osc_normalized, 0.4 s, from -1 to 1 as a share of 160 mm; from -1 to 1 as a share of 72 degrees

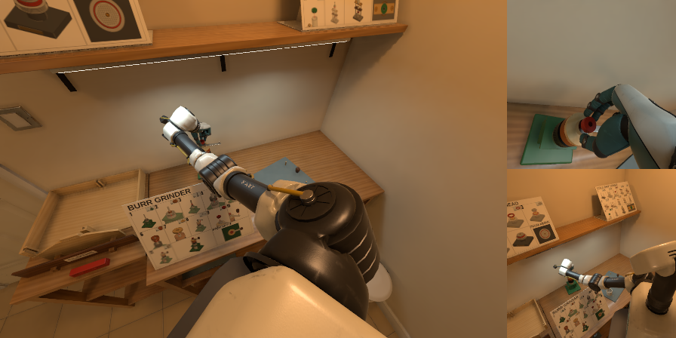R 637 -461 224, 0 0 -100, 45 -89 0, 26, tips 14 25 124, 24 67 126, 7 66 125, -9 40 61, -21 40 55. Base. Head -55 49. Camera 40 -68 773, 38 -54 -75, -82 -58 0

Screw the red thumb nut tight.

[0.001, -0.004, -0.001, -0.001, 0.005, 0.530, 0.43, 0.004, 0.007, 0.000, 0.000, 0.007, 0.000, 0.000, 0.000, 0.000, -0.006, 0.006, 0.021, -0.002, -0.006, 0.026, 0.000, 0.000, 0.000, 0.000, 0.000]
